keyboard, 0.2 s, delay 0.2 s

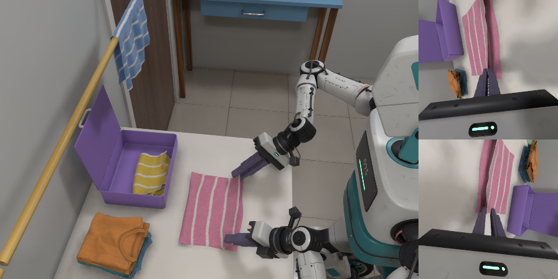R 90 1023 767, -74 65 -17, -67 -74 9, 13. L 58 1025 536, -68 65 35, 67 74 -9, 3. Base. Camera 1054, 0 74 67, 100 0 0

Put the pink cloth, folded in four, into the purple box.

R> d2 r2 l2 L> d3 r2 s1 l2 z10
